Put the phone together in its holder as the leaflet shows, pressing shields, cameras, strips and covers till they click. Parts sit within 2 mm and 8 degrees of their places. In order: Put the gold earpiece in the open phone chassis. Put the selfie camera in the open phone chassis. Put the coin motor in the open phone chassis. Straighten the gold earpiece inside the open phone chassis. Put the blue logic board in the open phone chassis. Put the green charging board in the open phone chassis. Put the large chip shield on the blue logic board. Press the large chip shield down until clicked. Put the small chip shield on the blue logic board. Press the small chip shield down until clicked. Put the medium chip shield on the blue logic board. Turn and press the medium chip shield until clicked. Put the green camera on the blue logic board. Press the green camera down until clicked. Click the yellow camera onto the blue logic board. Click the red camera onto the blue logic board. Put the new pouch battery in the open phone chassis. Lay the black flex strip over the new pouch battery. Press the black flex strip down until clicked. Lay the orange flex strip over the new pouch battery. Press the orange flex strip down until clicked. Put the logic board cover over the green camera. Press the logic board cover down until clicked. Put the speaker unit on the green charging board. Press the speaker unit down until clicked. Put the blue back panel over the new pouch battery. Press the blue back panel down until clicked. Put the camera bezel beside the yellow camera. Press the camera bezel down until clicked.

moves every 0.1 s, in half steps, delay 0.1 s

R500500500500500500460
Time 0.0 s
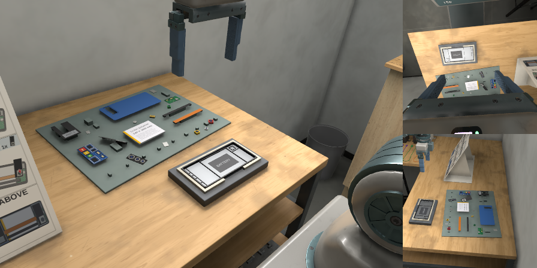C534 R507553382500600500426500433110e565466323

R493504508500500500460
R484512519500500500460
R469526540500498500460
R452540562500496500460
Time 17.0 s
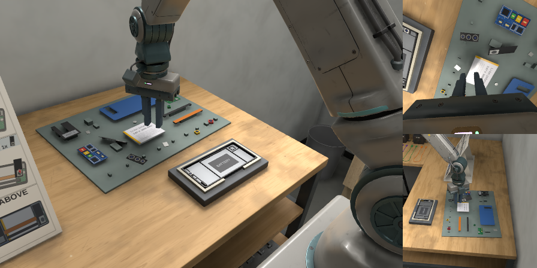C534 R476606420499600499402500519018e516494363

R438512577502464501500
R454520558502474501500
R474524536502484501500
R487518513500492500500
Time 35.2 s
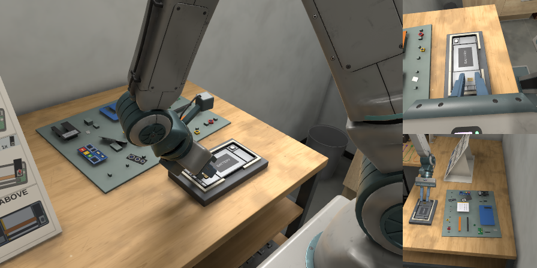C534 R512609380541583539568501426021e525480344

R502502501470500531500
R502504501469500533500
R502504501469500533500
R500502500472500532500
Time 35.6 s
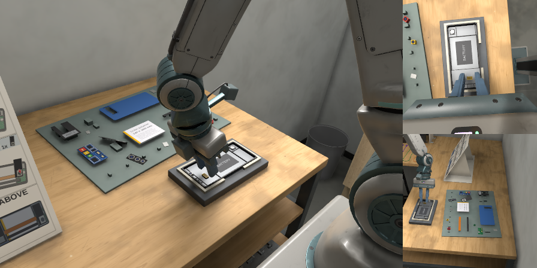C534 R513609380520596518567500426021e539475349

R499502502475500530500
R499504502480500523500
R502502501487500513500
R500502500494500506500
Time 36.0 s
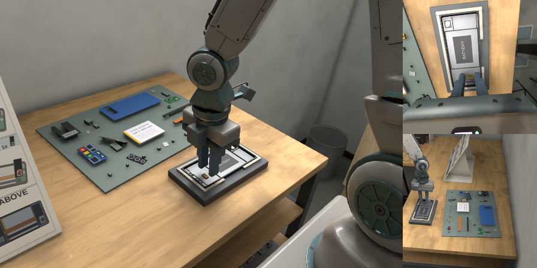C534 R513610381501600502567501426021e549475355

hold
hold
hold
hold
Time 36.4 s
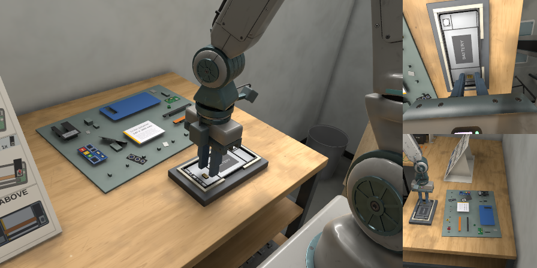C534 R512610381500600501567501426021e549475355

R500504500
R500512500499502502500
R500514500
R500514500499502502500
R500508500500502500500
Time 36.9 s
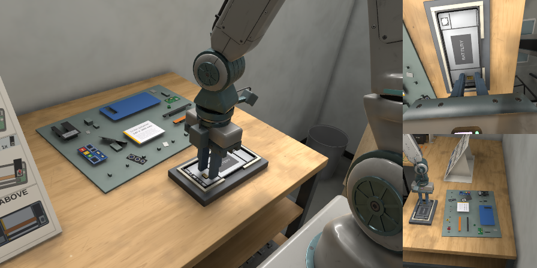C534 R512612381499600500566501425021e548476357

hold
hold
R500500500500500500489
hold
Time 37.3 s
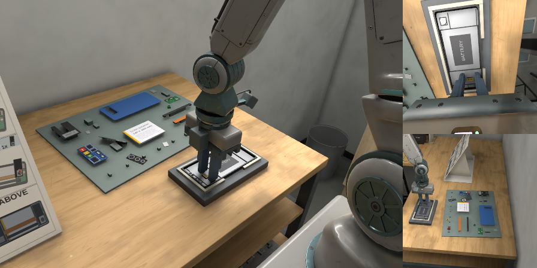C534 R512613381499600500566501425021e547476358

hold
hold
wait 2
R500496500
R498490499
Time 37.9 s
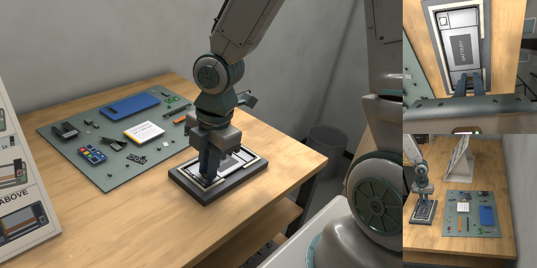C534 R512613381499600500566501425013e548476358

R495486497
R492486493500498500500
R488492488
R484500484501496498500
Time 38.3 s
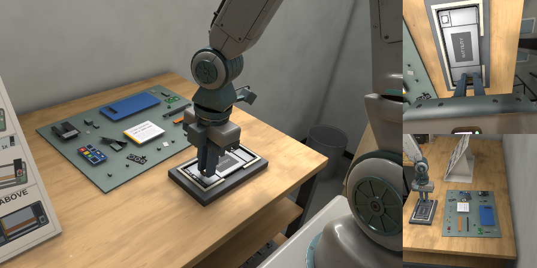C534 R511610379499600500566501425013e548475355

R488502488
hold
R500500500
hold
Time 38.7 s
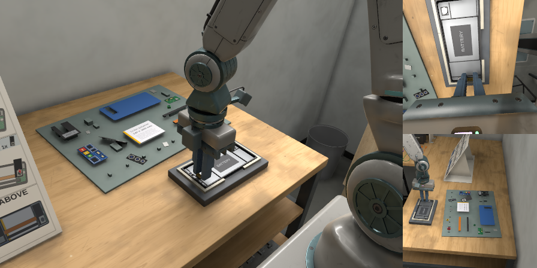C534 R509610378500600501567501426013e547475355

hold
hold
R500502500
R500504500500502500500
R499508497
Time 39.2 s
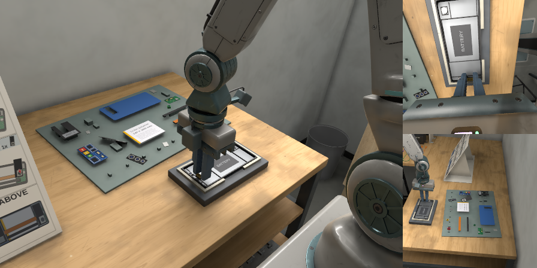C534 R509611378500600501567501426013e546475355

R498510496
R498508496
R501504498
R503502499
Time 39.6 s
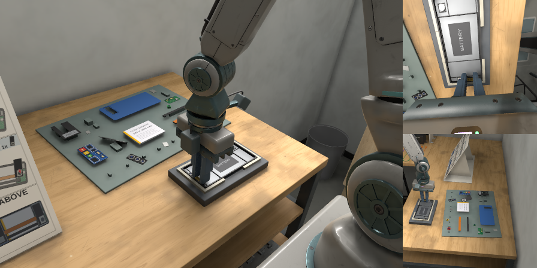C534 R509612377500600501567501425013e545476356

R500502500500500500504
hold
hold
hold
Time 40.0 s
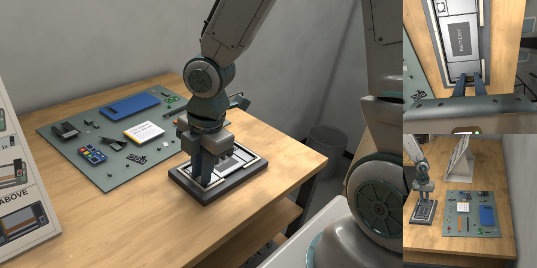C534 R509613377500600501567501425017e545476356

hold
R502496501
R502492501
R502488501
R500488500
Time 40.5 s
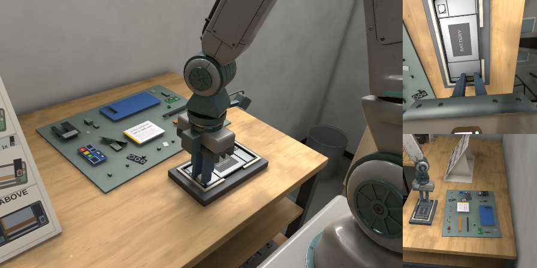C534 R509611377500600501567501426017e546475355

R500492500
hold
hold
hold
R493490503499506502526
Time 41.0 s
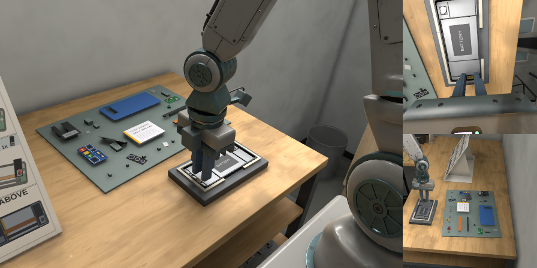C534 R509610377500600501567501426017e547475354

R480482507499514502500
R452480518500528500500
R426484526500542500500
R409492532500554500500
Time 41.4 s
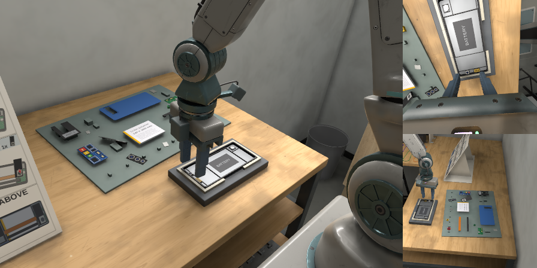C534 R499606381499600500551501414043e544476354

R405498534500560500500
R405500534500562500500
R408500534500564500500
R411498533500564500500
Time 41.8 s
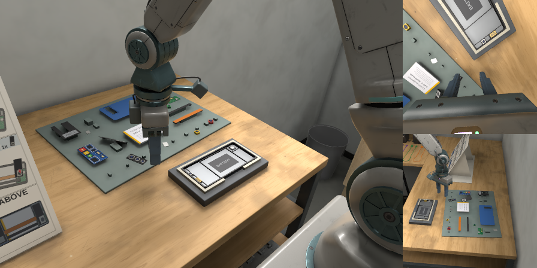C534 R479606388500600500507500400043e531482358

R411500533502564501500
R409500532501564503500
R406500533499564502500
R405504534500560500500
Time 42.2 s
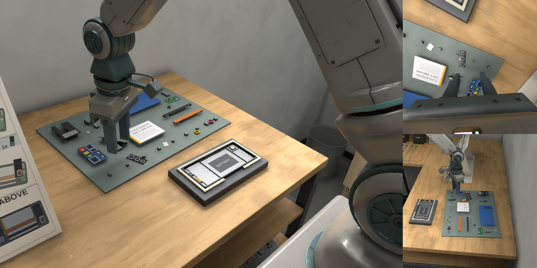C534 R459606395499600499460499408043e517491360

R408510534502554501500
R429516525502542501500
R458518517500526500500
R482514508500512500500
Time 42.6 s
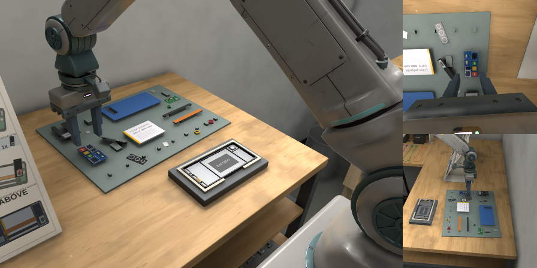C534 R444609400500600499433500425043e506501361

R495506501
R500502500501502503500
hold
hold
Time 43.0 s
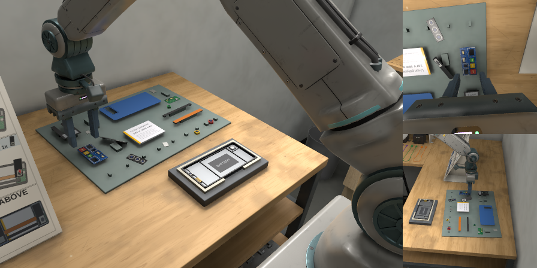C534 R443610400499600500431499427043e506502361

hold
R500510500
R500520500
R498526499
R498524499
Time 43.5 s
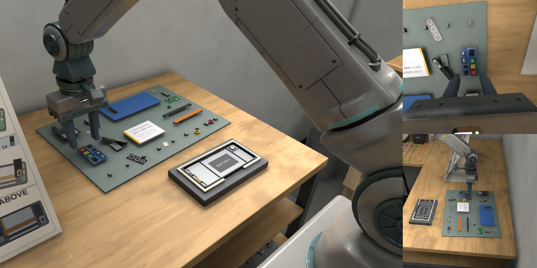C534 R443613400499600500431499427043e505504362

R500514500
R502506501
hold
R500500500502500501489
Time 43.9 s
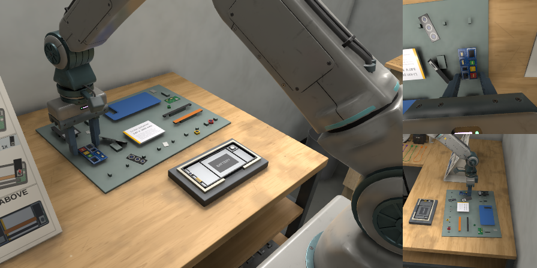C534 R443616400499600500431499427043e504505362

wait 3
R500500500500500500497
hold
hold
R500498500
R501494498
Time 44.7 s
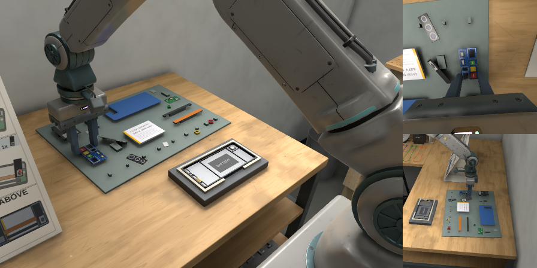C534 R443616400498600500431499427035e504504362

R503484499
R507474500
R524462495502500501500
R546454490503502502500
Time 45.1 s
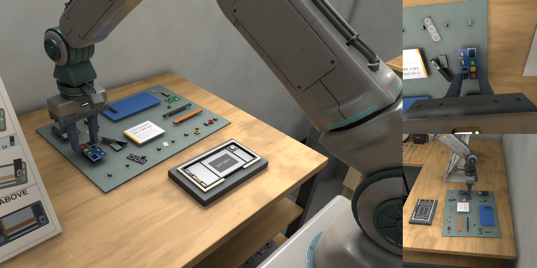C534 R444612400498600501431499427035e507500360

R575462484503504502500
R598476479502504504500
R614490477504504505500
R619496476506504506500
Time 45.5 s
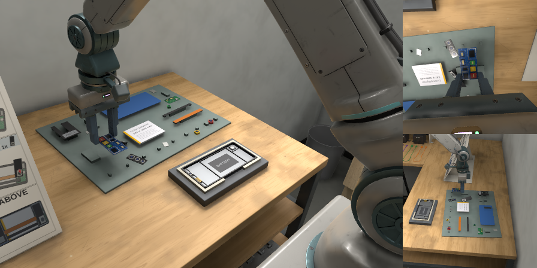C534 R461605396496600503430499429035e520487355

R623500473506504506500
R623502473504504505500
R620504474504506505500
R613508474505504503500
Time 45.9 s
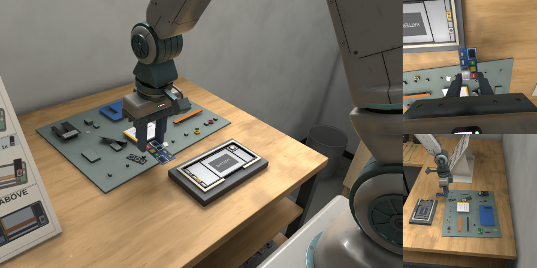C534 R488605391491599508428499431035e536477349

R591514480503502502500
R562520486502502501500
R531518495
hold
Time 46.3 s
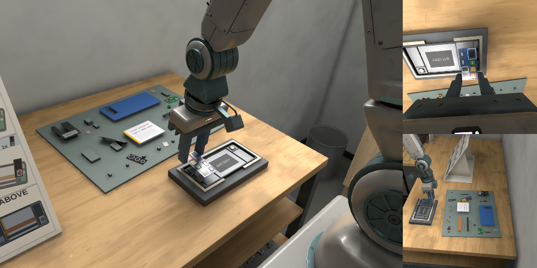C534 R505608387489599511426499433035e542474348

R500502500
hold
hold
hold
R500502500
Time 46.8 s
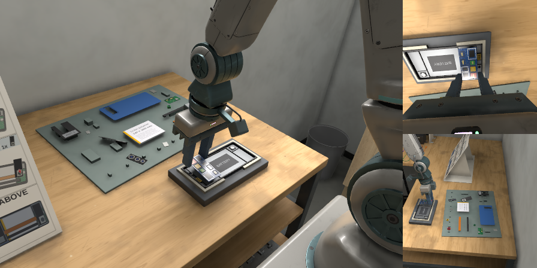C534 R505609387490599511426500433035e541474349

R500506500
R500510500499500502500
R500512500
R503510499
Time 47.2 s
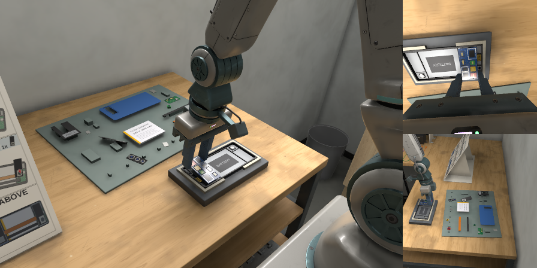C534 R505611387489599510426499433035e541475351

hold
R503502499498500496500
R502504501496500495503
hold
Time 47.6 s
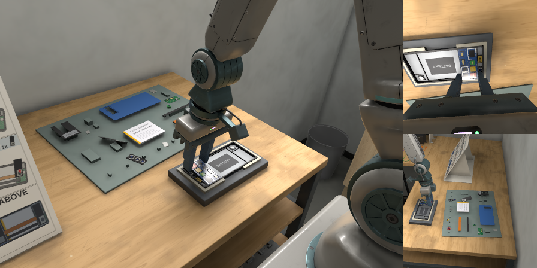C534 R506612387491599509426499432038e540476351

R500502500498500499500
R501496498
R500492500
R500490500
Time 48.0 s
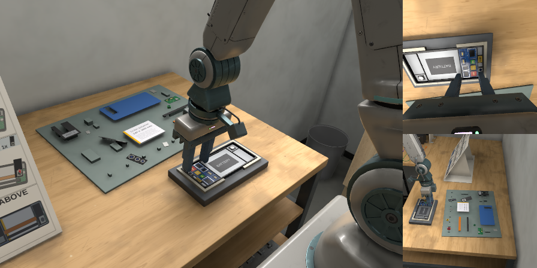C534 R506611387491599508426499432038e540476351

R500490500
hold
hold
R500498500
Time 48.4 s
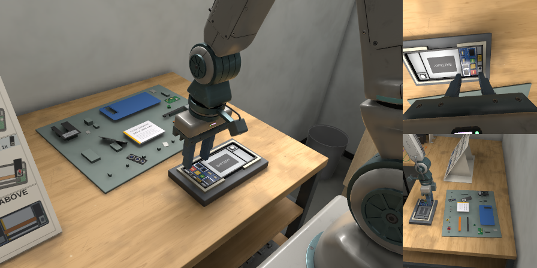C534 R506610387491599508426499432038e541475350

hold
R500500500
hold
R499500502500500500479
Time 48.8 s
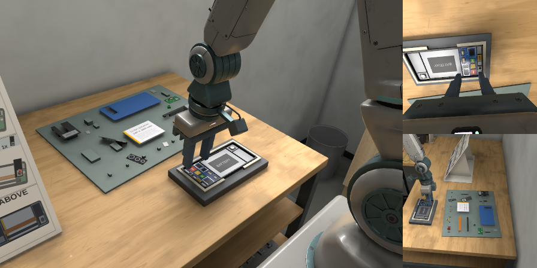C534 R506610387491599508426499432038e541475350

R497494512
R494490529498500499500
R490490559
R483494588498498496500
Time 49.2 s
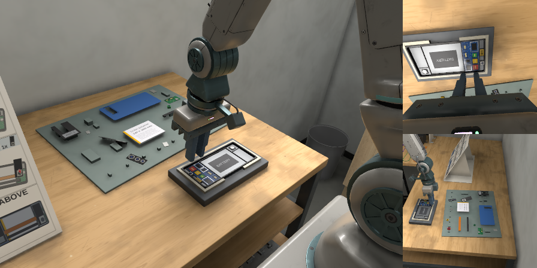C534 R504608394492599507426499432017e541476353

R479496606
R478498615498496496500
R479500618498496496500
R478500619498498496500
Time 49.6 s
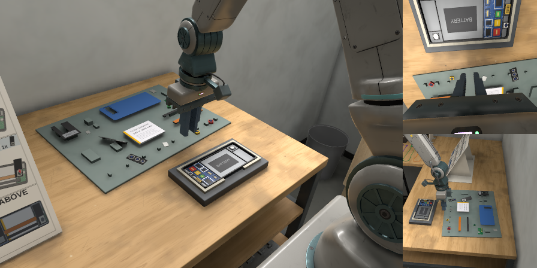C534 R500608418495600505428499431017e537484366

R476500618498498496500
R476500618497496498500
R476500618497496498500
R476500618498496496500
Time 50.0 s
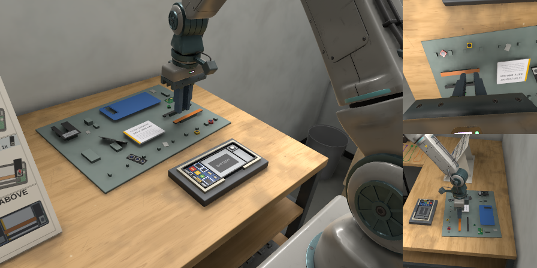C534 R494608443497600501429499429017e533497381

R475502616
R478506608499498497500
R483512583
R488518556
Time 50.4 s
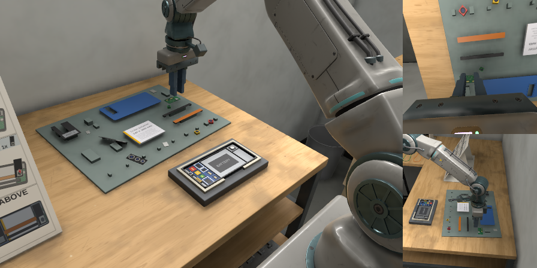C534 R490610465500600499431499428017e529516394

R493512528
R497504512
R499500502500500500500
hold
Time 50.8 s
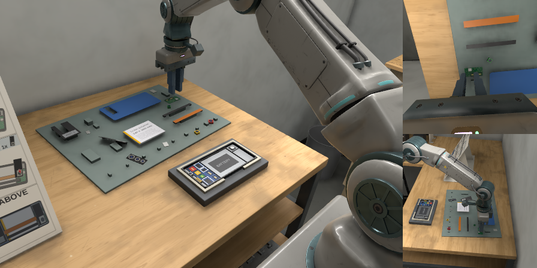C534 R489611469499600500431499428017e528521397

hold
hold
R500510500
R500520500
R500526500
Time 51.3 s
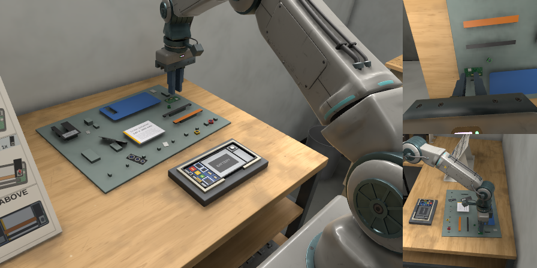C534 R489613469499600500431499428017e528522397

R500524500500502500500
R500516500
hold
hold
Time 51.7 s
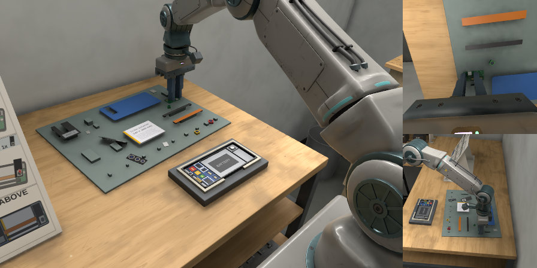C534 R489617469499600500430499429017e528524398

R500500500500500500483
hold
hold
hold
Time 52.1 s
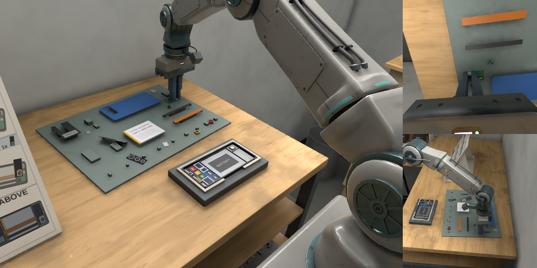C534 R489617469499600500430499429008e528524398

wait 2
R500498500
R500494500
R502480497500494500500
R506468490500488500500
R518458469500476500500
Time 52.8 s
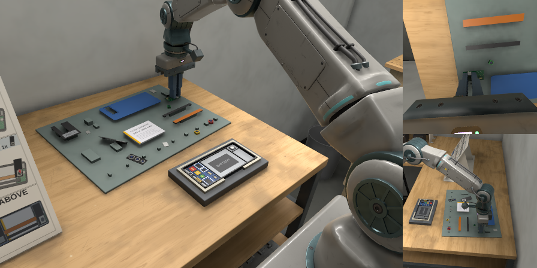C534 R490613468499600500433499426008e529520397

R533458448500466500500
R550468423498452499500
R559484405498442499500
R564496396498436499500
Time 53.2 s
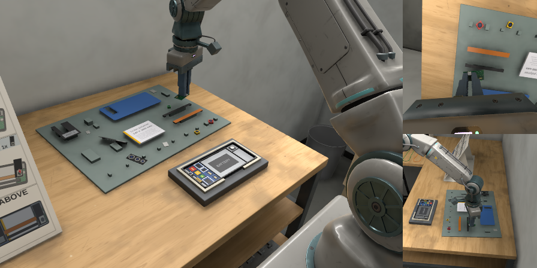C534 R499607453500600500462500408008e537502388

R565498394497432498500
R564500396497430498500
R564502396496430500500
R565502394496432500500
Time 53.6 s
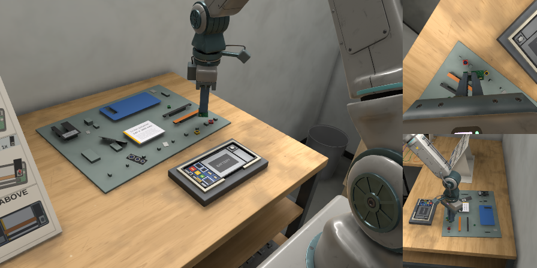C534 R513606431501600499513499401008e549488377

R565500394497432498500
R564502396498436499500
R561508401497444501500
R549516422496458500500
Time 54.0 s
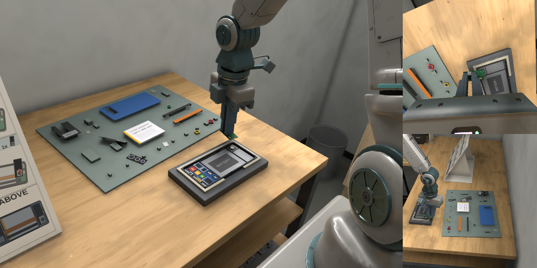C534 R527607409501600499556499417008e558478366

R533520448497470498500
R515516474498484499500
R505508491
hold
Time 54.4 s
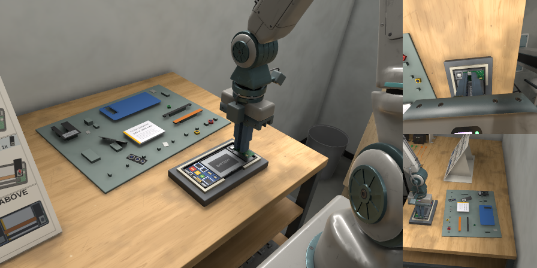C534 R532610402502600498567497426008e560478365

hold
hold
hold
R497502501
R497504501500498500500
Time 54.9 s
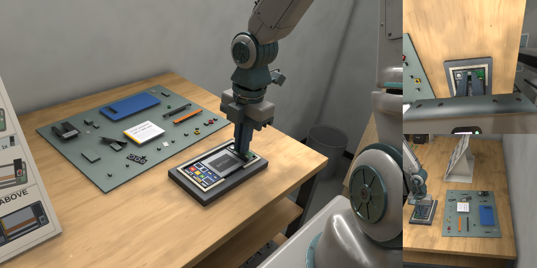C534 R531610402502600498567497426008e560478365

R500510500
R503514502
R502510504
R500504504
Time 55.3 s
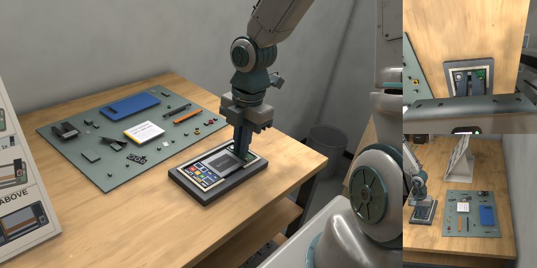C534 R531612402502600498568497427008e559479367

R499502502503500502500
R500500500506500506510
R500500500504500505506
hold
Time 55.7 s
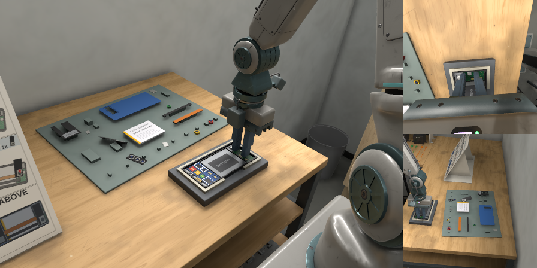C534 R531613402499600501568501427014e560478366

R498498499
R499492497
R499488497
R500488500
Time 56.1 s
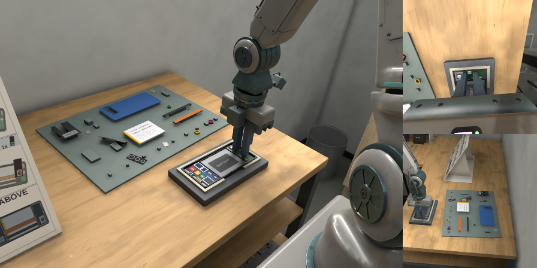C534 R531611402499600500568501427014e560478365

R500492500
R500496500
hold
hold
R493490508500504500508
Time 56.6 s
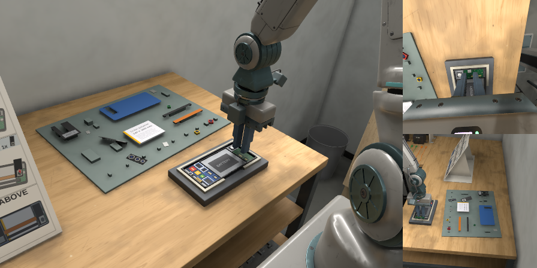C534 R531610402499600500568501427014e561477364

R485482521500512500500
R465480547502522501500
R446486571501532503500
R432492587501540503500
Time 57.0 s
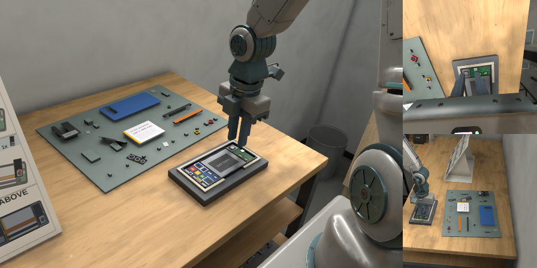C534 R526607409499600501559501419022e558479367

R428498594501548503500
R426500598502552504500
R426500598502554504500
R426500598501556505500
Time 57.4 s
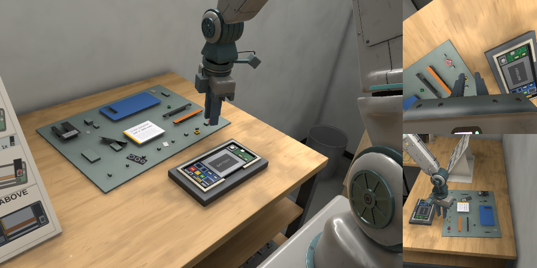C534 R510606429497600502526503404022e548488378

R426500598501558505500
R426500598501556505500
R424500597501556505500
R424500597501554505500
